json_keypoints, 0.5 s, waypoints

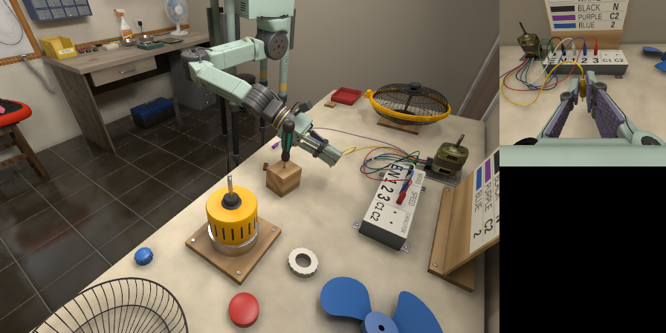R 860 -124 91, 74 54 -39, 57 -82 -4, 11. Base. Camera 1274 -515 463, -74 29 -61, 37 93 -1
{"arm": {"points": [770.5, -188.4, 138.4, 851.0, -111.0, 92.0, 868.6, -136.1, 90.6]}, "base": [0.0, 0.0, 0.000]}

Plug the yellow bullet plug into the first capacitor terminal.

{"arm": {"points": [879.1, -132.3, 123.7, 989.1, -87.3, 104.2, 995.0, -106.4, 104.2]}, "base": [0.0, -0.1, 0.000]}
